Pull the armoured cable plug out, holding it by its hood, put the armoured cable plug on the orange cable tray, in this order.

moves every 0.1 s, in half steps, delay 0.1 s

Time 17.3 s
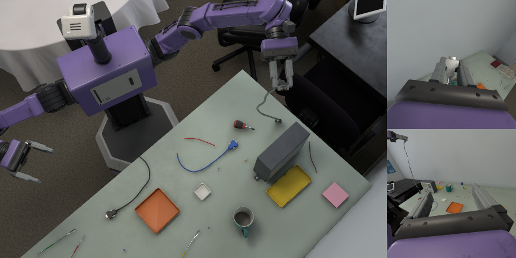C568 R367805341595507470470498405094e276862401 L549751378507531405400504494030e483783459

L448584485504490493500
L454582493505492494500
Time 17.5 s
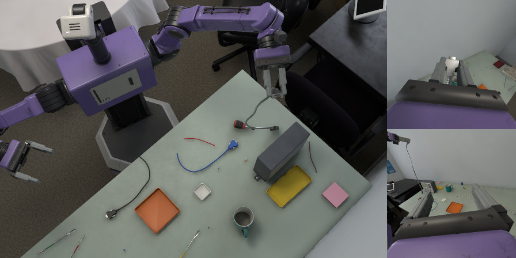C568 R366805341595507470470498405094e276862401 L545756375510530405401507491030e472779458

L463570497
L470552501503498497500
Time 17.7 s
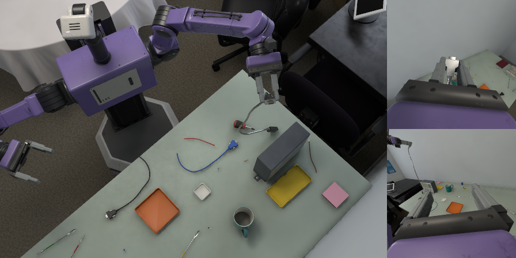C568 R366805341595507470470498405094e276862401 L541763374514531406401509489030e463777458

L480534502
hold
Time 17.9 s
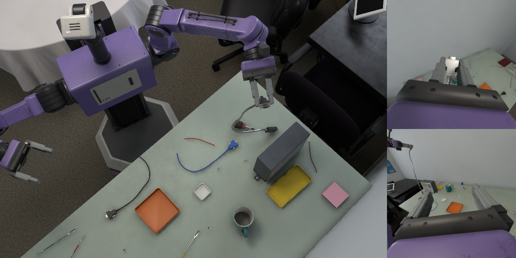C568 R366805341595507470470498405094e276862401 L538768374515531406401510488030e458777458

hold
hold
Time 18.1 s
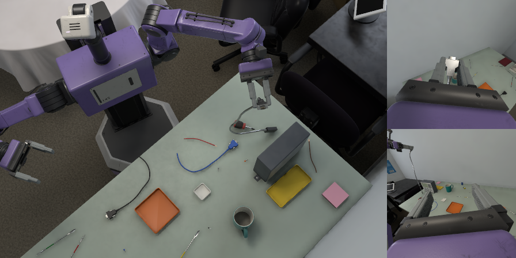C568 R366805341595507470470498405094e276862401 L537770374515531406401510488030e456777459

hold
hold
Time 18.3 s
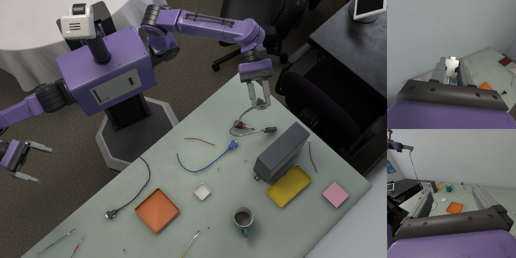C568 R366805341595507470470498405094e276862401 L537770374515531406401510488030e456777459

hold
hold
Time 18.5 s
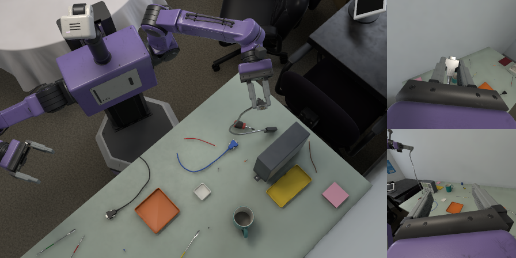C568 R366805341595507470470498405094e276862401 L537770374515531406401510488030e456777459

L483512496504504501500
L463524487509510502500
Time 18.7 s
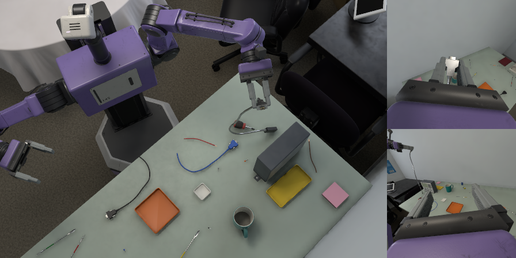C568 R366805341595507470470498405094e276862401 L537770374515531406401510488030e456777459

L434546476516520503500e477502493
L411562466521528502500e472504487
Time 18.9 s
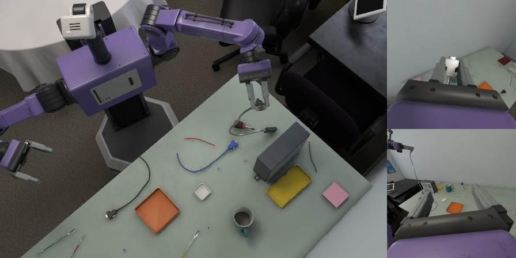C568 R367805341595507470470498405094e276862401 L535771373513533406401510489030e455777459

L393578457524534502500e469508481
L382588450529536503500e469508481
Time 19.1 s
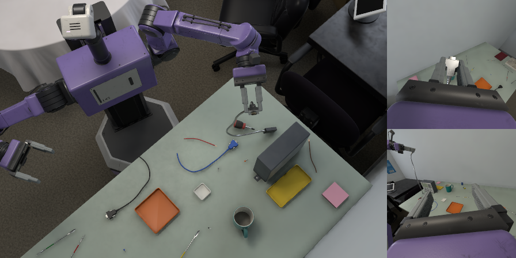C568 R366805341595507470470498405094e276862401 L529775371507537407401510496030e453777458

L378592447530538502500e471510478
L377592444531538500500e472512474
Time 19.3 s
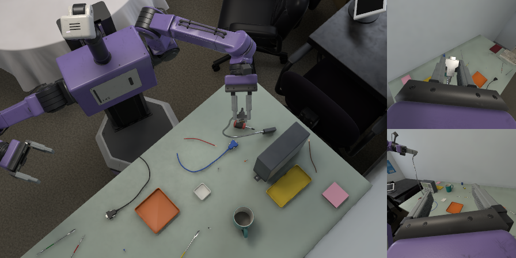C568 R366805341595507470470498405094e276862401 L521782367499543410401509506030e450777456

L379592442530536499500e475514468
L381592439530534499500e485514471
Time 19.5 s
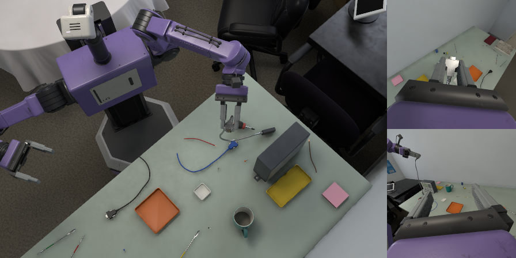C568 R366805341595507470470498405094e276862401 L511789363490551414402508516030e448778455

L384592436529534496500e498508480
L388592434528532495500e513506485
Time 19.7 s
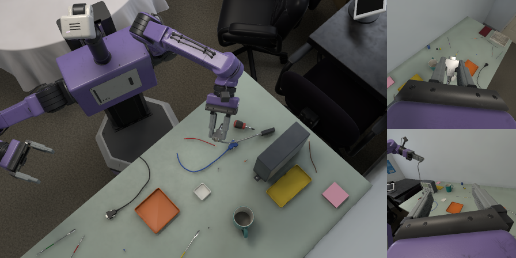C568 R366805341595507470470498405094e276862401 L502796358482557420404506526030e446779452

L392594433526532493500e524504484
L393594431526530493500e532508477
